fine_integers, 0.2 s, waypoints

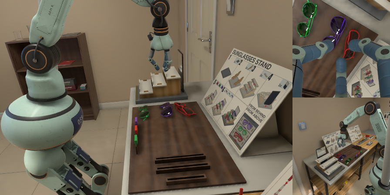R 470 43 219, 0 16 -99, 100 -1 0, 28, tips 0 -22 146, 19 11 146, -19 11 146. Base. Camera 386 -872 473, 0 92 -40, 100 -3 -9
46999,4290,21923,-21505,-21212,-1783,2762,0,-2186,14630,1915,1077,14632,-1866,1089,14616,0,0,0

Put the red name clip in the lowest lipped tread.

44265,-437,19344,-21615,-21487,-1355,2745,0,-2185,14635,1927,1074,14627,-1858,1154,14632,17,4,-1
